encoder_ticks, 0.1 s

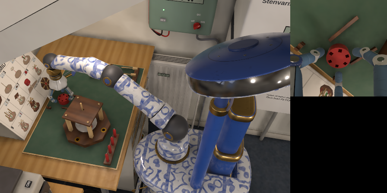R joints 24 62 18 43 -16 77 -122, 663 -195 849, 0 0 -100, -35 94 0, 68, tips 0 -42 147, 36 21 147, -36 21 147. Torso joints 448. Base. Camera 52 721 2062, 12 -63 -77, -98 -19 0
2327,2748,2255,2537,1863,2928,655,68,0,-42,147,36,21,147,-36,21,147,448,0,0,2048

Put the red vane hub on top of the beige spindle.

2328,2755,2254,2553,1862,2906,658,68,0,-43,147,36,21,147,-37,21,147,448,0,0,2048
